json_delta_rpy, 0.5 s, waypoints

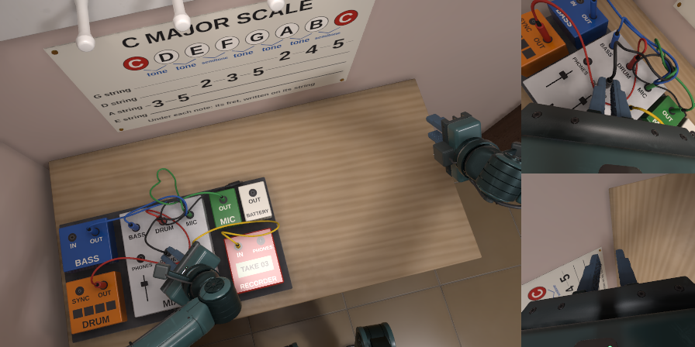R 584 -239 232, 70 1 -71, -70 -12 -70, 26. L 474 331 116, 54 47 -70, 67 -75 1, 10. Base. Camera 347 155 1039, 27 -5 -96, -23 -97 -1

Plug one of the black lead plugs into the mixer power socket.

{"right": {"position": {"x": 0.1, "y": 0.1, "z": -0.1}}, "left": {"position": {"x": 3.4, "y": 2.9, "z": -13.8}, "rotation": {"roll": -0.1, "pitch": -0.1, "yaw": 0.0}, "grip": 0.00}}
